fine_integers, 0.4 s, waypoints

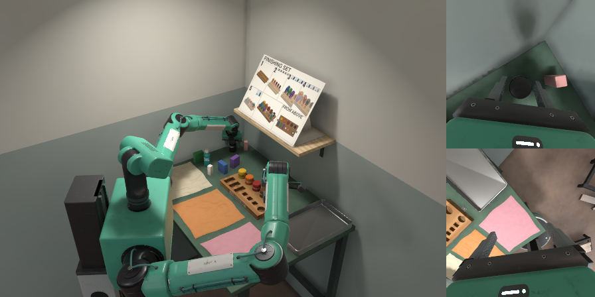R 534 69 266, 0 0 -100, 0 -100 0, 110. L 439 944 39, 8 40 -91, 98 -20 -1, 59. Base. Camera 299 -1094 1321, 3 84 -54, 100 -5 -1
53446,6874,26605,31392,-2,-34,11000,43857,94382,3928,-21973,-17870,-4662,5917,0,0,0

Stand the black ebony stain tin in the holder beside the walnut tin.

53386,6806,26650,31410,-3,-16,11000,43837,94405,3678,-21984,-17859,-4694,5917,4,2,-2
